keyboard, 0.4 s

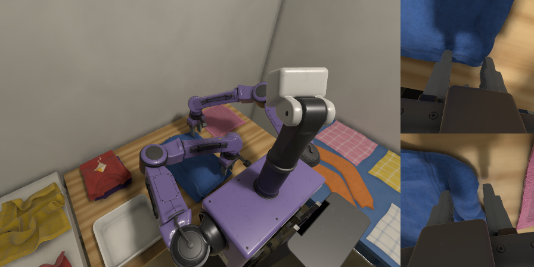R -16 822 777, 0 100 0, 75 0 66, 41. L 143 823 520, 0 100 0, 75 0 66, 39. Base. Camera 865, 1 73 68, 100 -1 0

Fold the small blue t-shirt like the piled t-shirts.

R> d1 f18 s1 L> d1 f17
